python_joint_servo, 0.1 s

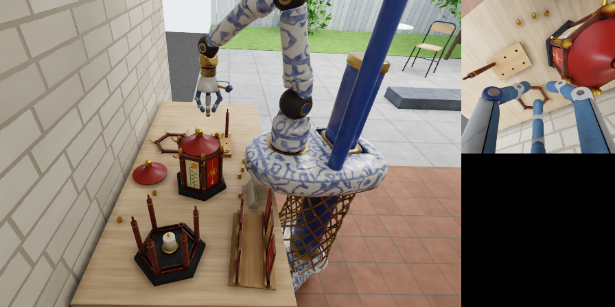R joints -19 10 -55 126 11 49 -66, 347 -178 264, 1 0 -100, 92 39 1, 31, tips 0 -24 146, 20 12 146, -21 12 147. Torso joints 592. Base. Camera 439 778 765, -16 -79 -60, -98 17 4
arm.servo_j([-0.334, 0.168, -0.960, 2.197, 0.194, 0.851, -1.150])
arm.gripper.move(0.031)
arm.move_thumb(0.000, -0.024, 0.146)
arm.move_index(0.020, 0.012, 0.146)
arm.move_middle(-0.021, 0.012, 0.147)
torso.move(0.592)
base.move(0.000, 0.000, 0.000)

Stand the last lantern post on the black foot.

arm.servo_j([-0.154, 0.239, -0.957, 2.209, 0.270, 0.807, -1.363])
arm.gripper.move(0.032)
arm.move_thumb(0.000, -0.023, 0.146)
arm.move_index(0.021, 0.012, 0.146)
